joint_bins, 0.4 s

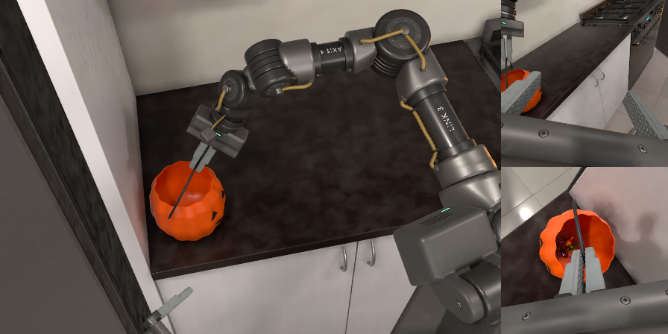R joints 121 35 -113 92 -49 19 -134, 648 -181 218, 35 42 -84, 84 25 48, 5. L joints 62 51 -31 134 -53 24 -113, 391 106 271, -4 -96 -29, -89 16 -42, 110. Torso joints 715. Camera 52 378 1160, 40 -50 -77, -82 -57 -7

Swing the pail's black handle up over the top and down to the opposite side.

123 143 128 157 130 112 136 16 128 128 128 128 128 128 128 255 128
